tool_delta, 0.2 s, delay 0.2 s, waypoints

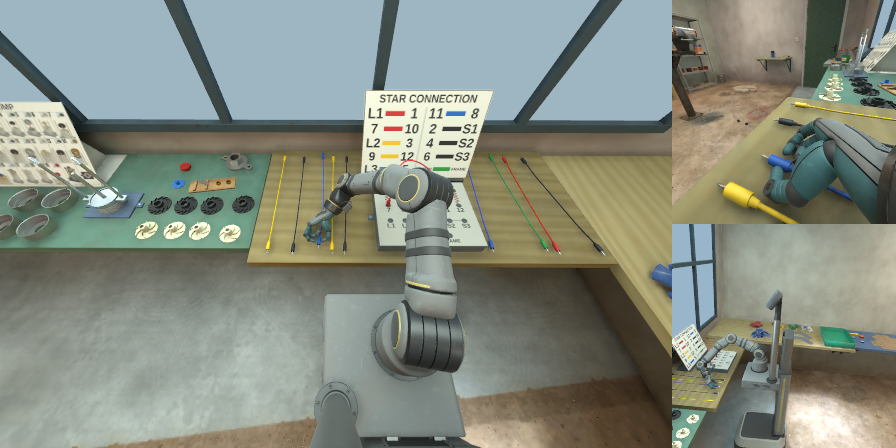R -60 666 353, 2 70 -72, -100 0 -3, 11, tips 15 22 90, 15 55 91, 5 37 62. Base. Head 0 57. Camera 664, 0 84 54, 100 0 0

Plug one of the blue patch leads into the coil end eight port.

R498500502500500500495t499505500i500497501m500500500 B500500500 E499500
